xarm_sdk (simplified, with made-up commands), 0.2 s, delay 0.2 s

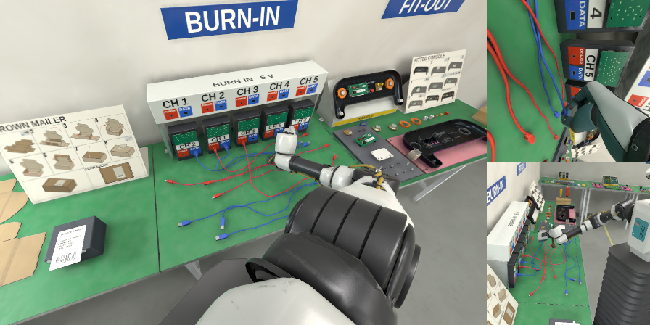R 292 -717 61, -37 -66 -65, 90 -44 -5, 1, tips 15 35 125, 16 56 127, 7 45 63, -10 42 56, -22 42 51. Base. Head -49 49. Camera 52 -66 688, 42 -49 -76, -75 -66 1
arm.set_servo_cartesian([291.8, -716.8, 61.1, -175.4, 49.1, 67.2])
arm.set_gripper_position(7)
arm.move_thumb(14.5, 34.6, 124.7)
arm.move_index(15.8, 55.9, 126.5)
arm.move_middle(6.6, 45.0, 63.1)
arm.move_ring(-10.1, 42.5, 55.8)
arm.move_little(-21.9, 42.0, 50.5)
base.move(0.0, 0.0, 0.0)
head.move(-48.8, 48.6)

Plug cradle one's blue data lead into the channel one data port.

arm.set_servo_cartesian([306.0, -641.8, 119.5, -149.6, 55.6, 99.5])
arm.set_gripper_position(0)
arm.move_thumb(16.5, 53.6, 117.7)
arm.move_index(19.8, 33.9, 117.6)
arm.move_middle(6.6, 45.0, 63.0)
arm.move_ring(-10.3, 42.9, 55.4)
arm.move_little(-21.5, 42.0, 50.4)
base.move(0.0, 0.1, 0.0)
